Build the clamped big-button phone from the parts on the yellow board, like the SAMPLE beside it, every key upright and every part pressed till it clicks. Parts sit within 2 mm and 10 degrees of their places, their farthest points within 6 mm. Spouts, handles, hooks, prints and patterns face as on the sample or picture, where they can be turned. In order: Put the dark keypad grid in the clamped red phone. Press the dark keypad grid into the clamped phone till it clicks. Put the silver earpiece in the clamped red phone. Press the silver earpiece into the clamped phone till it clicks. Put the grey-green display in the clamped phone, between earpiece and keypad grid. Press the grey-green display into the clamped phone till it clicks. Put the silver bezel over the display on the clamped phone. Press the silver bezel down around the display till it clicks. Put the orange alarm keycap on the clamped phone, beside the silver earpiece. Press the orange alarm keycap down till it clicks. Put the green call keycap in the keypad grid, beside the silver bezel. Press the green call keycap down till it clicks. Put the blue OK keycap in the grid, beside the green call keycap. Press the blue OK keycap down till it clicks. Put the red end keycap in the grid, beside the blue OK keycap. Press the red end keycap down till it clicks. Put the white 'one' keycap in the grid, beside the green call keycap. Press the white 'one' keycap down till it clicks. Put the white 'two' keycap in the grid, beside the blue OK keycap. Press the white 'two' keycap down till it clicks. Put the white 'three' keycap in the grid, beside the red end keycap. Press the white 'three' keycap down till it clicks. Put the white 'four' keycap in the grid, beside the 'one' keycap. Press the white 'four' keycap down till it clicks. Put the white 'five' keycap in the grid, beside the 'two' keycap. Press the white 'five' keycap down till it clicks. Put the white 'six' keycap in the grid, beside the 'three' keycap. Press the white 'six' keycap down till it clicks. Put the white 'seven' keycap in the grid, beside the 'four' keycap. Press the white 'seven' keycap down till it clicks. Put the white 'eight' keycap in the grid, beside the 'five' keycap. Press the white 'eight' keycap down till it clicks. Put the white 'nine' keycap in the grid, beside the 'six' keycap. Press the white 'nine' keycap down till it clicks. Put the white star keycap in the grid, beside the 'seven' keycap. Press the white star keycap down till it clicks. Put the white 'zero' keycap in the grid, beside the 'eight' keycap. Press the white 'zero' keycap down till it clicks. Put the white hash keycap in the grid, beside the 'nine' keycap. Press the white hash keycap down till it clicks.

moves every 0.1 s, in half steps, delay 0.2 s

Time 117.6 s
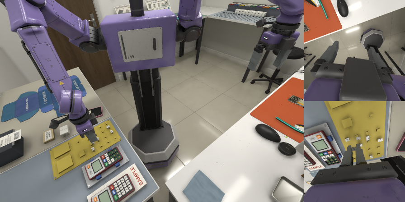C542 R435628332499600500448499585014e410507374 L609578378500600500401500489094e537491407

R573506440
R552512456499494498500
R531518473
R515518486
R506514495
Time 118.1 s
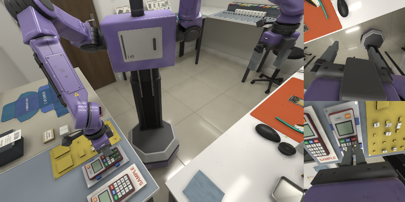C542 R451629318500600501442499582014e418514367 L609578378500600500401500489094e537491407

hold
hold
hold
R498504501
R497506499
R499510498
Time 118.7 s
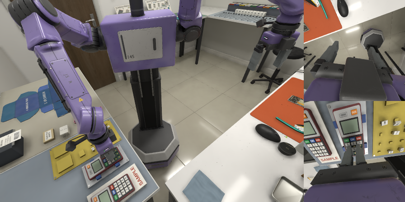C542 R452631317500600500442500581014e419516366 L609578378500600500401500489094e537491407

R499512498
hold
hold
hold
hold
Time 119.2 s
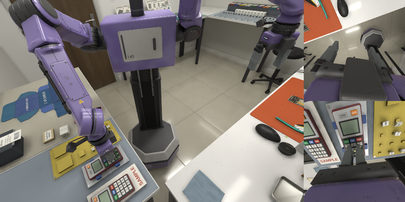C542 R452632317500600500442500582014e419517365 L609578378500600500401500489094e537491407

R500500500
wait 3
R500500500500500500510
R500500500500500500506
hold
R500496500
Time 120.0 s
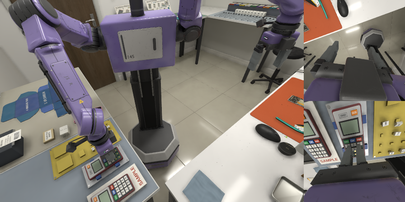C542 R452632317500600500442500582022e419517365 L609578378500600500401500489094e537491407

R500490500
R494488510
R486492520
R485504523
R489518514
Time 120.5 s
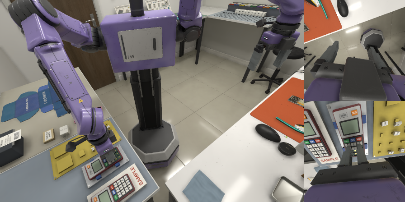C542 R451631317500600500442500581020e418515366 L609578378500600500401500489094e537491407

R496532506
R498542501
R498544501
hold
hold
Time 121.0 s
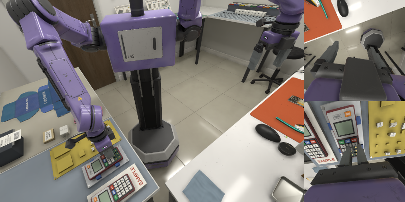C542 R450632320501600499442502582020e417516366 L609578379500600500401500489094e537490407

hold
R498542501
hold
hold
R498510501
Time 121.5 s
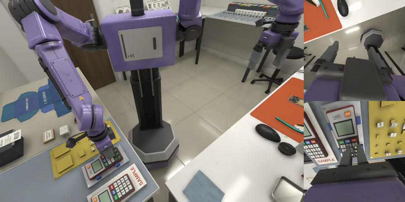C542 R450632320500600498442502582019e418516366 L609578379500600500401500489094e537491407

R498484505
R495474522
R491472545
R485476583500500500500e494448538
R481488612
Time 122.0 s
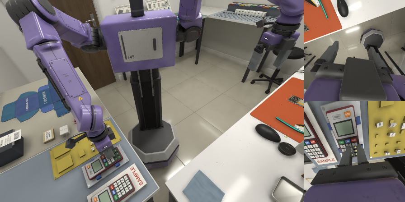C542 R449631321500600500442500581020e416513368 L609579377500600500401500489094e537491407

R479496624
R480502622
R481514601502502499500
R485526579
R491532549
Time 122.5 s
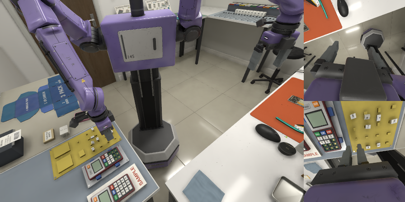C542 R446629342500600499442500582020e417502377 L609578378500600500401500489094e537491407

R495528527
R498518510
R499510503
hold
hold
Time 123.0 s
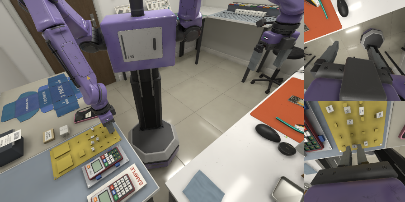C542 R444633351500600500443500582020e419503376 L609578378500600500401500489094e537491407

hold
hold
R500510500
R500516500
R500518500
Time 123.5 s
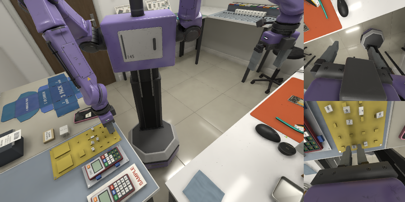C542 R444634351500600500443500582020e419503376 L609578378500600500401500489094e537491407

R500514500
hold
R500504500
hold
R500500500500500500490
